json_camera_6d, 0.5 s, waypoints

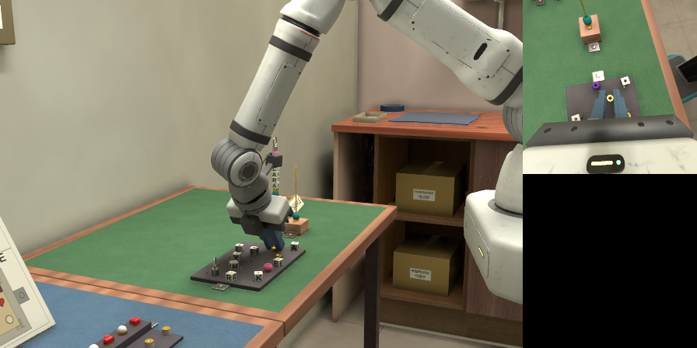R 25 134 1247, 30 69 66, 86 10 -50, 12. Base. Camera 430, -2 -98 -22
{"arm": {"position": [0.025, 0.134, 1.247], "rotation": [0.415, -0.716, 0.561, 0.858, 0.103, -0.503], "gripper": 0.012}, "base": [0.000, 0.000, 0.000]}

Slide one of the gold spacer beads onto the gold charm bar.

{"arm": {"position": [0.030, 0.061, 1.249], "rotation": [0.391, -0.719, 0.575, 0.874, 0.096, -0.476], "gripper": 0.009}, "base": [0.000, 0.000, 0.000]}
